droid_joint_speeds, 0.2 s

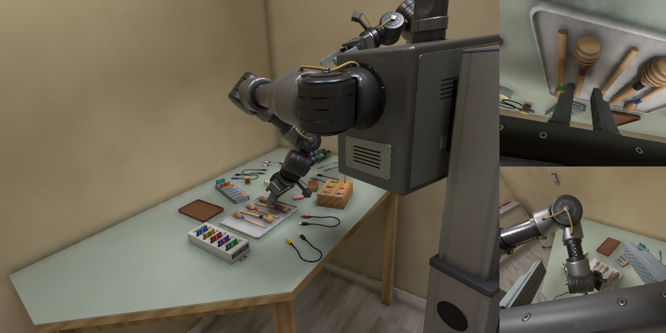R joints 90 37 -35 144 -70 -2 -41, 395 -45 505, 33 88 -35, 93 -36 -4, 110. L joints 93 -2 -137 116 -76 -42 -125, 493 162 45, 57 20 -80, -33 94 0, 24. Torso joints 761. Base. Camera -371 644 543, 85 -40 -34, -46 -88 -11

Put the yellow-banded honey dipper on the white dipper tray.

[0.00, -0.03, -0.02, -0.02, -0.01, -0.02, -0.01, 0.00, 0.18, -0.04, -0.02, 0.20, 0.02, 0.08, 0.15, 0.79, 0.001, 0.000, 0.000, 0.00]
